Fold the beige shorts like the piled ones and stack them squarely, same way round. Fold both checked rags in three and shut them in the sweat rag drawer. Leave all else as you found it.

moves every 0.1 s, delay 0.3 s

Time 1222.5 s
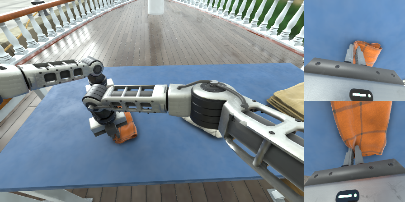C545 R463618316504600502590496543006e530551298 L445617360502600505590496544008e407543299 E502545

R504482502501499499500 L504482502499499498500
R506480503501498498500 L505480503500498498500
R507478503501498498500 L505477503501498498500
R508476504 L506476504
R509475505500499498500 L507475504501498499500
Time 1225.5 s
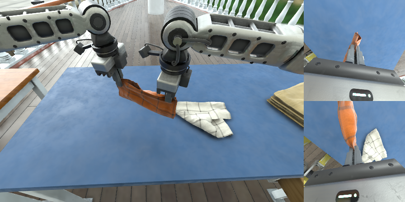C545 R513574326502599516534485593003e581528300 L471574345510599512533485593004e406522298 E502545

R514498506500488500500 L509498486500487499500
R514499507501488500500 L509498486501488500500
R514499508501488500500 L509499486501488500500
R512499507501488500500 L508499487500489499500
R507500504501493500500 L504500492500493499500
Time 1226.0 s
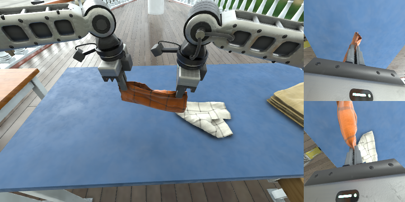C545 R522573329497599517512484598003e590528296 L476573338508598515510484598004e406521298 E502545

L501500497
hold
hold
hold
hold
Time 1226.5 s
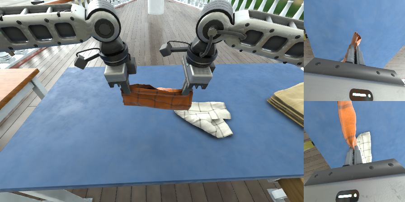C545 R526573331494598518499482598003e595529293 L479573333507598517497483599004e407520298 E502545

hold
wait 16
B500500498
B500500494
B499500487
B499500480
